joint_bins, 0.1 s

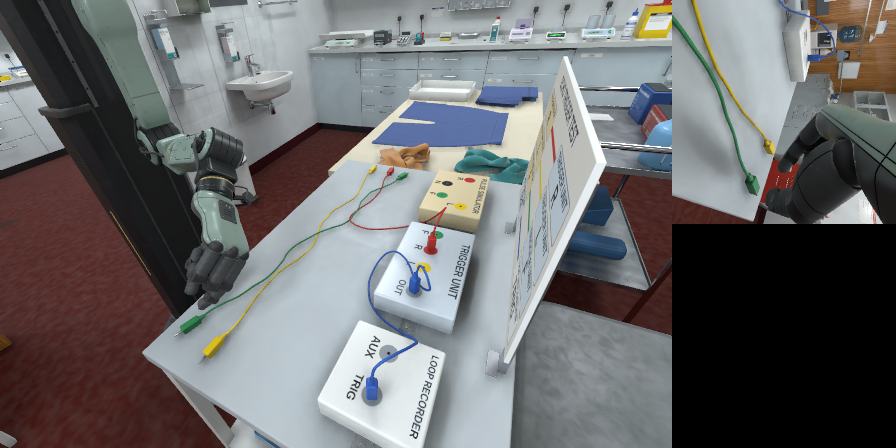R joints 15 -4 110 -43 -64 -13, 491 -280 59, -20 -73 -65, 96 -27 0, 12, tips 20 34 149, 21 78 150, 8 52 89, -14 48 79. Torso joints 720. Base. Camera 883 -455 433, -42 69 -59, 88 47 -8

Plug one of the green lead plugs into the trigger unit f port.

129 128 125 126 131 129 26 128 128 128 128 128 128 128 128 128 128 128 128 128 128 128 128
